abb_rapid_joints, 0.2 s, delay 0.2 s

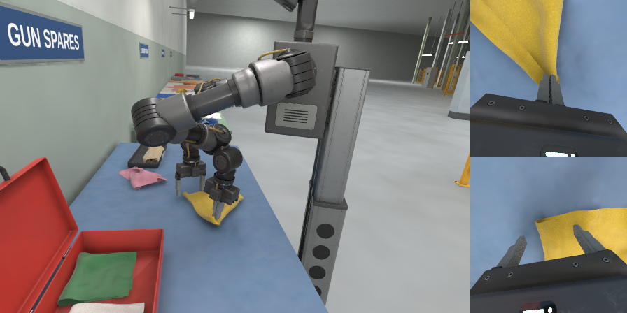R joints 71 -4 -109 83 -70 -17 42, 416 20 832, 0 1 -100, -70 -72 -1, 94. L joints 70 20 -128 136 -71 -53 93, 263 192 845, 13 -6 -99, -92 37 -14, 2. Torso joints 842. Base. Camera 78 1049 1351, 15 -94 -32, -98 -18 7
T_ROB_R: MoveAbsJ [71.2,-4.5,-108.8,83.3,-70.3,-16.8,42.0], vmax, fine, tool0;
T_ROB_R: g_MoveTo 93.7;
T_ROB_L: MoveAbsJ [69.8,20.0,-128.0,135.5,-70.5,-53.0,92.5], vmax, fine, tool0;
T_ROB_L: g_MoveTo 1.6;
Set_torso [841.7];
Set_base [0.0,0.0,0.0];

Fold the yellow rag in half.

T_ROB_R: MoveAbsJ [70.9,-4.5,-107.9,81.7,-71.5,-15.8,45.5], vmax, fine, tool0;
T_ROB_R: g_MoveTo 42.3;
T_ROB_L: MoveAbsJ [69.7,20.0,-128.0,135.5,-70.5,-53.1,92.4], vmax, fine, tool0;
T_ROB_L: g_MoveTo 0.0;
